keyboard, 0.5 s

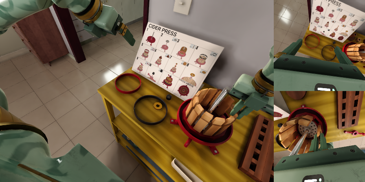R 316 351 214, 0 100 -1, 74 0 -67, 7. L -66 200 416, 36 77 52, 83 0 -56, 110. Base. Camera 1331, 0 75 66, 100 0 0

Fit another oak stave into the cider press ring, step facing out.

R> f4 z19
